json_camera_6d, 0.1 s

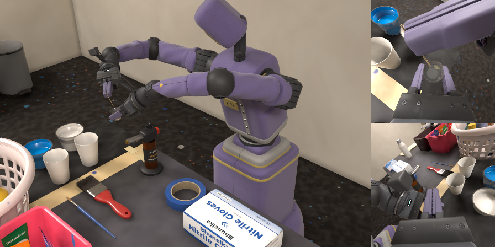R -244 -96 1330, 6 75 -65, -97 21 14, 1. L -227 -32 1383, -76 39 52, 29 -51 81, 35. Camera 792, -4 -85 -52
{"right": {"position": [-0.244, -0.096, 1.330], "rotation": [-0.243, -0.624, -0.743, -0.968, 0.206, 0.143], "gripper": 0.001}, "left": {"position": [-0.227, -0.032, 1.383], "rotation": [-0.581, -0.765, -0.277, 0.288, -0.512, 0.810], "gripper": 0.035}}

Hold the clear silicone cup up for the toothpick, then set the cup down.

{"right": {"position": [-0.244, -0.095, 1.330], "rotation": [-0.243, -0.624, -0.743, -0.968, 0.206, 0.143], "gripper": 0.000}, "left": {"position": [-0.227, -0.032, 1.383], "rotation": [-0.581, -0.765, -0.277, 0.288, -0.512, 0.810], "gripper": 0.034}}
